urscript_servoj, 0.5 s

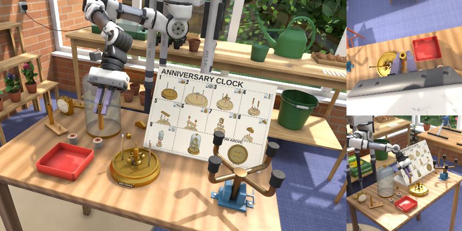R joints 64 102 -96 111 66 -54 -123, 842 -68 198, 64 2 -77, 4 -100 1, 13. Torso joints 652. Base. Camera 1423 265 567, -85 -17 -50, -24 97 9
servoj([1.1190, 1.7852, -1.6769, 1.9424, 1.1471, -0.9427, -2.1455])
rq_move(224)
set_torso([0.652])
set_base([0.000, 0.000, 0.0000])

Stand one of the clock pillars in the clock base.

servoj([1.0318, 1.7911, -1.6702, 1.9729, 1.1136, -0.9842, -2.0603])
rq_move(254)
